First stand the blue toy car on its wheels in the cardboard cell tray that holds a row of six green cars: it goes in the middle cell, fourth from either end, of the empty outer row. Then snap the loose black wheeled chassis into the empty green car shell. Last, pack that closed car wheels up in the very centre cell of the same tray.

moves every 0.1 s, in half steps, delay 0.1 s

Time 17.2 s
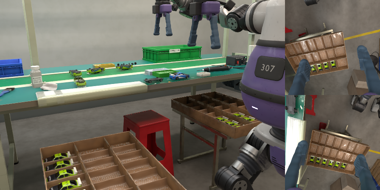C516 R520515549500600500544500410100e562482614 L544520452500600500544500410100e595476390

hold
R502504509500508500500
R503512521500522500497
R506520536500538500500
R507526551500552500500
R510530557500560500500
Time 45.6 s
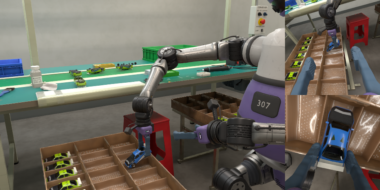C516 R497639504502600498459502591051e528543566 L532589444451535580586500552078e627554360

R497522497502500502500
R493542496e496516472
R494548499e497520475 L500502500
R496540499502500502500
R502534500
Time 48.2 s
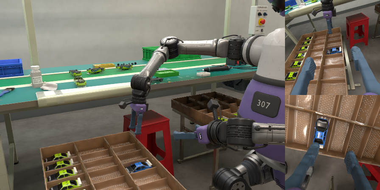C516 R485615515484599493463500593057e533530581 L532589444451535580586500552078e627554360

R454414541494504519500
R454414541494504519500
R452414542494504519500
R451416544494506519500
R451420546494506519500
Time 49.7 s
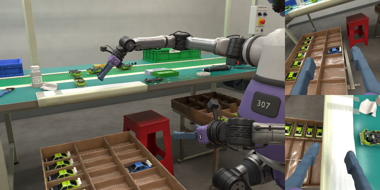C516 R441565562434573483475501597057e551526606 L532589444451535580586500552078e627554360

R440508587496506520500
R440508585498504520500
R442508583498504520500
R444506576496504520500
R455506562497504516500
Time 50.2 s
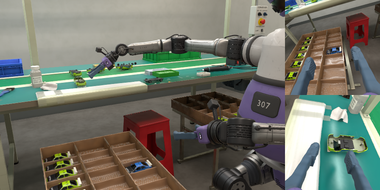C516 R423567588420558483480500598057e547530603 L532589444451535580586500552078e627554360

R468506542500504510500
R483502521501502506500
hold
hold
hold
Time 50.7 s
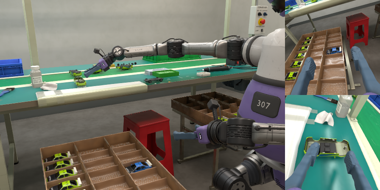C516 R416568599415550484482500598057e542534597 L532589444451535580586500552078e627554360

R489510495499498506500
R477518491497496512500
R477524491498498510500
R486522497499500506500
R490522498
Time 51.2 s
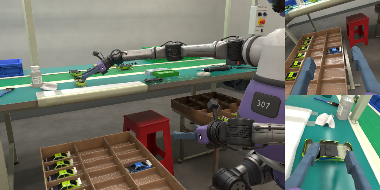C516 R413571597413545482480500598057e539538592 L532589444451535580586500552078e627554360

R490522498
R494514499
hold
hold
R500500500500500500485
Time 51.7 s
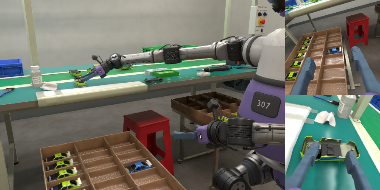C516 R411575597412544482480500598057e537542587 L532589444451535580586500552078e627554360

hold
hold
hold
hold
hold
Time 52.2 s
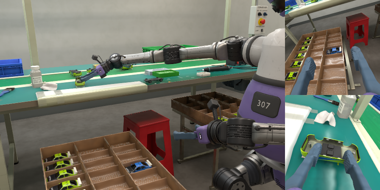C516 R411575597412544482480500598047e537542587 L532589444451535580586500552078e627554360

R500500500500500500494
hold
hold
R510480502
R521460505500502500500
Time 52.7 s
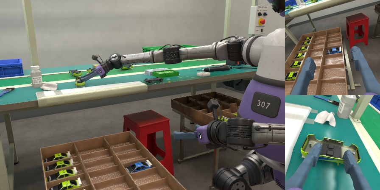C516 R411575597412544482480500598046e537542587 L532589444451535580586500552078e627554360

R540452513501508496500
R556460517500516490500e559438577 Le500500500
R565478521499520487500e559448564
R565494523499522487500e554468551
R565502523499524487500
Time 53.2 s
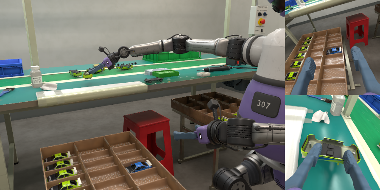C516 R424565601414550494493500600046e550529606 L532589444451535580586500552078e627554360

R572498526499528485500
R577496530499532485500
R579496530499532487500
R580498528499532494500
R582498528501534504500
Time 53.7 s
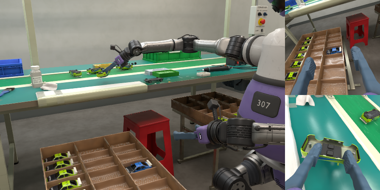C516 R445565609421559516520501598046e565531617 L532589444451535580586500552078e627554360

R582498528504532511500
R584500529507532514500e562532524
R584502527507532514500e557534519
R584502527508532512500e550530513
R576512527508528510500
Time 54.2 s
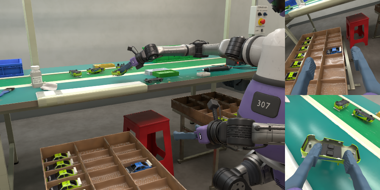C516 R468565615423549542548501588046e583539625 L532589444451535580586500552078e627554360

R558528523505520507500
R539542517503512503500
R518540510502504500500
R507530506
R500514502
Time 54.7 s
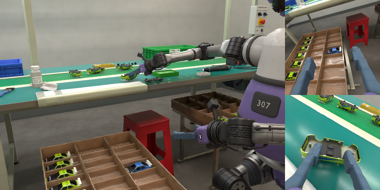C516 R480574620427544553559501581046e592543627 L532589444451535580586500552078e627554360

R500506500500500500510
R500502500500500500509
hold
hold
hold
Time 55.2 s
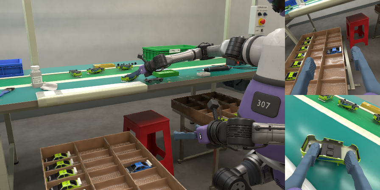C516 R480575620427544553559501581055e592543627 L532589444451535580586500552078e627554360

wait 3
R508478493495500493500
R517456489491498486500
R527454488486488479500e524510503
R536464487482474469503e534516503
R539474490482462463500e534512503
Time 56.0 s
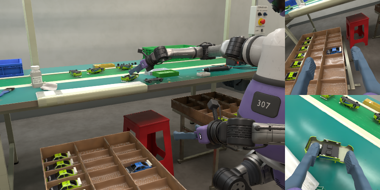C516 R484568618430554547556500583055e594544627 L532589444451535580586500552078e627554360

R541484491482456461505e524510501
R543494491485454458500
R543498491489452459503
R543502489493452457500
R543506489496452454500
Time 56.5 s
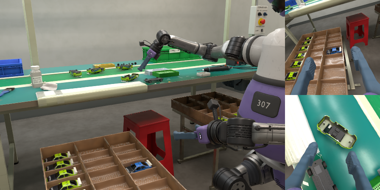C516 R495564615445583510518500598063e599545628 L532589444451535580586500552078e627554360

R543514489502452455500e468486497
R543518489506452456504
R541518489510454457500
R539518490511458459500
R532512493511466470500
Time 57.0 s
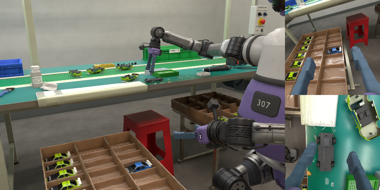C516 R507567612482598495472499596067e592540627 L532589444451535580586500552078e627554360

R521508497509476479500
R511504498505488489500
hold
hold
R500516500500502500497
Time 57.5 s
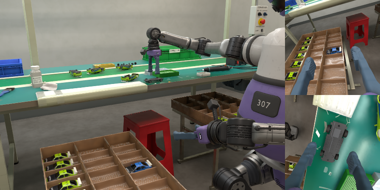C516 R512569611500600500454500589067e588537626 L532589444451535580586500552078e627554360

R498532500502504500495
R498538500502504498500
R498536500500504500500e504506501
R500532500e506508501
R502526502e506504501
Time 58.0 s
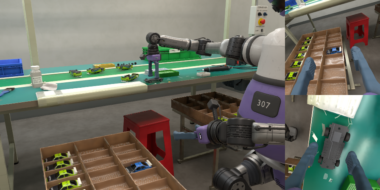C516 R512576611500600501456500590062e589537627 L532589444451535580586500552078e627554360

R500516500e502500500
R500506500500500500497e500500500
Re500500500
R500498500500500500468
hold
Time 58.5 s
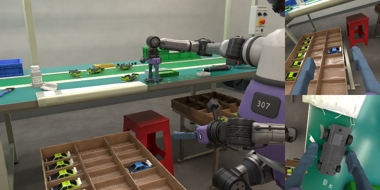C516 R512581611500600500457500590059e590538627 L532589444451535580586500552078e627554360

hold
hold
hold
hold
R500478500
R496454501
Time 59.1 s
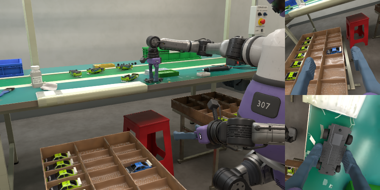C516 R512581611500600500457500590043e590538627 L532589444451535580586500552078e627554360

R482440506500494500500
R466438513502486498500
R447452519502476498500
R429468523500468500500
R421484525500466500500
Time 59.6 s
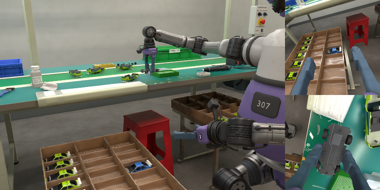C516 R505566614500600501447500585042e580535624 L532589444451535580586500552078e627554360

R417496524502466500500
R418506521502466502500
R422510518502468502500
R439510515503474503500e447478462
R457508509503482503500
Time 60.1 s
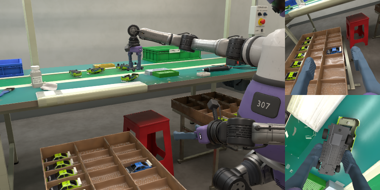C516 R483565620501600500423501564042e560529614 L532589444451535580586500552078e627554360

R478502505502492502500
R493504503
hold
hold
R500516502
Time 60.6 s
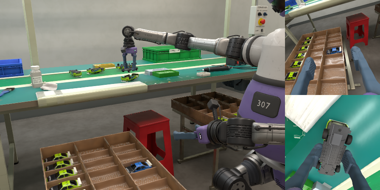C516 R477566621500600501419499558042e555526610 L532589444451535580586500552078e627554360

R501532504500498500500
R501534504
R502528500
R500518500
R500508500500500500514
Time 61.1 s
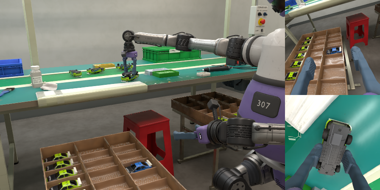C516 R477573621500600501418499557042e556528611 L532589444451535580586500552078e627554360

hold
hold
R500500500
hold
R500492500
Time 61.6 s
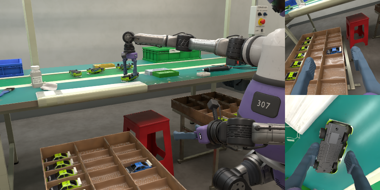C516 R477574621500600501418499557056e557528611 L532589444451535580586500552078e627554360

R500486500
R497486495
R493492492
hold
hold
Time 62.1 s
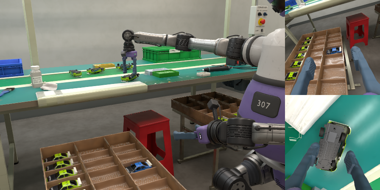C516 R477571620500600501418499557056e556528610 L532589444451535580586500552078e627554360

R502500500500500500462
hold
hold
hold
hold
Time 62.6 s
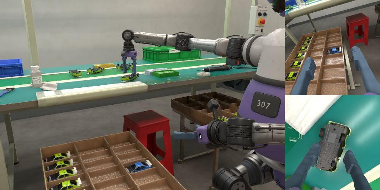C516 R477571620500600501418499557042e556528610 L532589444451535580586500552078e627554360

hold
hold
hold
R498510502
R498520502
R500522500
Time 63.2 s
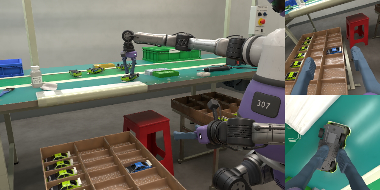C516 R477573621500600501418499557018e556528610 L532589444451535580586500552078e627554360

R500518500
R500526500
R498534500
R498538502
R495540503
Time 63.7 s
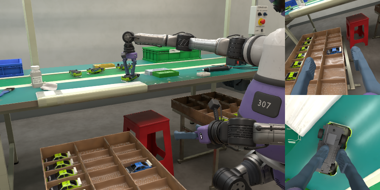C516 R477574620500600500418500557017e556528610 L533588444451535580586500552078e627554360

R495542505
R495540505
R495530505
R493518505
R495508505
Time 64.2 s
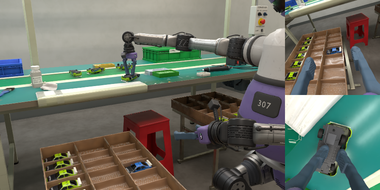C516 R477574620501600500418501557018e555528610 L532589444451535580586500552078e627554360

R497498503
R501492506
R505486507
R503488505
hold
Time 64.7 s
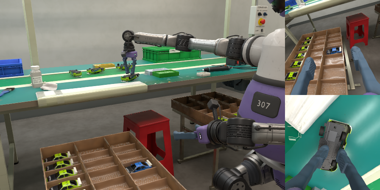C516 R477572621500600501418500557018e556528611 L532589444451535580586500552078e627554360

hold
hold
R501500496498500500538
R503500495
R505500495
R505502497
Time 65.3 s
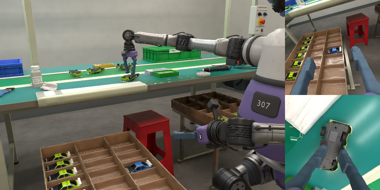C516 R478571621500600500418500557035e556528611 L532589444451535580586500552078e627554360

R502508498
R500512500
R500510500
R500508500
R497504503
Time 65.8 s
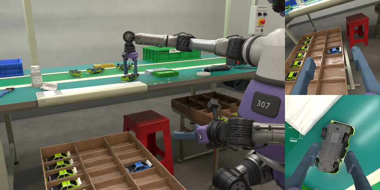C516 R478573620500600500418500557056e557529612 L532589444451535580586500552078e627554360

R493502505
R491500504
R493500505
R493500505
R493500505
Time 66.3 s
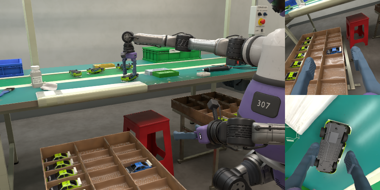C516 R477574622500600500418500557056e555528610 L532589444451535580586500552078e627554360

R495502503
R495500503
R498494502
R500490498
R506488493
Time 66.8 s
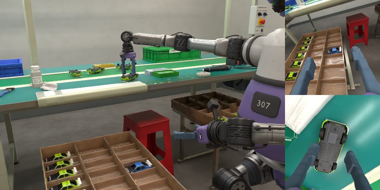C516 R475573622500600500418500557056e554528609 L532589444451535580586500552078e627554360

R508488490
R506492491
R503498497
hold
hold
R500500500500500500462
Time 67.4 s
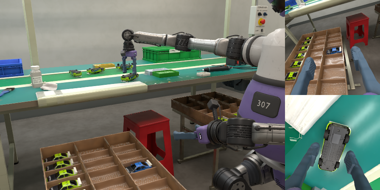C516 R477571620500600500418500557056e555528610 L532589444451535580586500552078e627554360

hold
hold
hold
hold
hold
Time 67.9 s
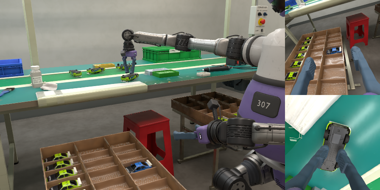C516 R477571620500600500418500557018e555528610 L532589444451535580586500552078e627554360

R500502500
R498510500
R498520502500498500500
R498522502
R500520502
R500526500
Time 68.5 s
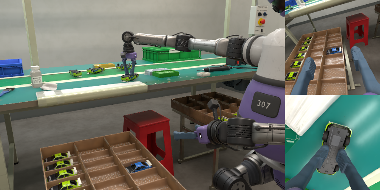C516 R476574621500600500417500556018e555528610 L532589444451535580586500552078e627554360

R500532500
R500536500
R500538500
R500540502498500498500
R500538502
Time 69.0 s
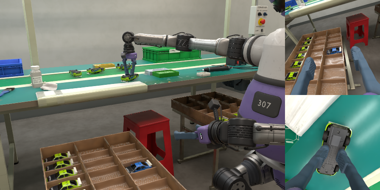C516 R476574620499600500418499557018e555529610 L533589444451535580586500552078e627554360

R500528502
R500516500
R500504500
R500494502
R501488504
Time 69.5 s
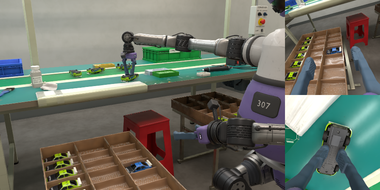C516 R476574621500600500417500556018e555529610 L532589444451535580586500552078e627554360

R503484505
R503488503
hold
hold
hold
R500500500490500506527
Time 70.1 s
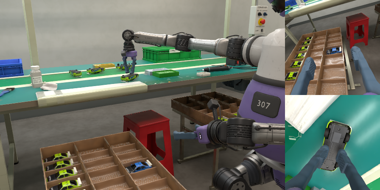C516 R477571621500600500418500557018e556528610 L532589444451535580586500552078e627554360

R498498498481500512540
R500498500476500517540
R500498500471500520540
R501502504469500522540
R501508506471500520540
